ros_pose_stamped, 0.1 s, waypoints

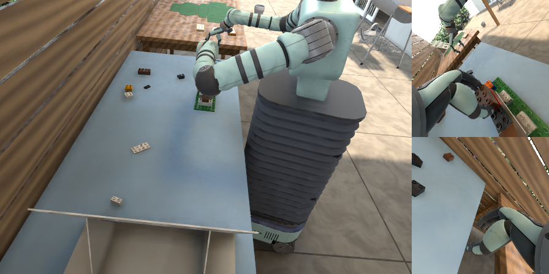R 511 -462 832, 0 0 -100, 100 3 0, 42, tips 13 12 105, 18 66 106, 4 67 105. L 413 -37 843, 0 0 -100, -22 98 0, 42, tips 12 -12 104, 17 -66 105, 3 -67 105. Base. Camera 143 1051 1448, 17 -74 -65, -95 -29 9
right_pose: {position: {x: 0.5112, y: -0.4617, z: 0.8322}, orientation: {x: 0.697, y: 0.717, z: 0.002, w: 0.000}}
right_gripper: {position: 0.0420}
right_thumb: {thumb_x: 0.0128, thumb_y: 0.0119, thumb_z: 0.1045}
right_index: {index_x: 0.0176, index_y: 0.0664, index_z: 0.1055}
right_middle: {middle_x: 0.0038, middle_y: 0.0666, middle_z: 0.1050}
left_pose: {position: {x: 0.4135, y: -0.0367, z: 0.8433}, orientation: {x: -0.111, y: 0.994, z: 0.002, w: 0.002}}
left_gripper: {position: 0.0418}
left_thumb: {thumb_x: 0.0118, thumb_y: -0.0122, thumb_z: 0.1043}
left_index: {index_x: 0.0172, index_y: -0.0663, index_z: 0.1051}
left_middle: {middle_x: 0.0028, middle_y: -0.0668, middle_z: 0.1055}
base: {forward: 0.0000, left: 0.0000, turn_left: 0.000}

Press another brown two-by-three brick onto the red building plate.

right_pose: {position: {x: 0.5112, y: -0.4617, z: 0.8322}, orientation: {x: 0.700, y: 0.714, z: 0.004, w: 0.000}}
right_gripper: {position: 0.0434}
right_thumb: {thumb_x: 0.0132, thumb_y: 0.0114, thumb_z: 0.1045}
right_index: {index_x: 0.0176, index_y: 0.0665, index_z: 0.1055}
right_middle: {middle_x: 0.0038, middle_y: 0.0666, middle_z: 0.1049}
left_pose: {position: {x: 0.4143, y: -0.0372, z: 0.8391}, orientation: {x: -0.111, y: 0.994, z: 0.002, w: 0.002}}
left_gripper: {position: 0.0278}
left_thumb: {thumb_x: 0.0135, thumb_y: -0.0388, thumb_z: 0.0975}
left_index: {index_x: 0.0169, index_y: -0.0495, index_z: 0.1020}
left_middle: {middle_x: 0.0036, middle_y: -0.0562, middle_z: 0.1031}
base: {forward: -0.0001, left: 0.0004, turn_left: 0.000}
